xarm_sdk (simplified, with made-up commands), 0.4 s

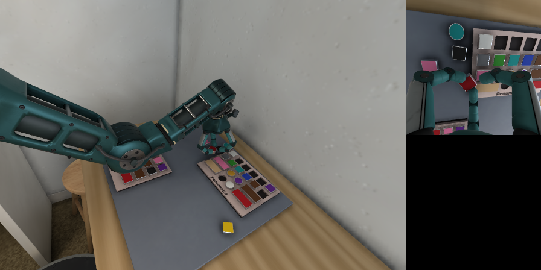R 631 71 45, 10 -15 -98, -40 -91 10, 29, tips 0 -24 136, 18 11 135, -20 12 136. Base. Camera 283 -324 476, 47 66 -58, 86 -50 12
arm.set_servo_cartesian([631.0, 71.4, 45.2, 174.4, -8.8, -23.0])
arm.set_gripper_position(168)
arm.move_thumb(0.0, -24.4, 136.2)
arm.move_index(18.4, 10.6, 134.8)
arm.move_middle(-20.0, 11.6, 136.5)
base.move(0.0, 0.0, 0.0)

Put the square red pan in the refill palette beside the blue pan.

arm.set_servo_cartesian([678.9, -15.6, 45.9, 174.3, -9.6, -41.7])
arm.set_gripper_position(152)
arm.move_thumb(0.0, -21.9, 135.3)
arm.move_index(18.0, 10.6, 134.8)
arm.move_middle(-19.0, 9.5, 135.5)
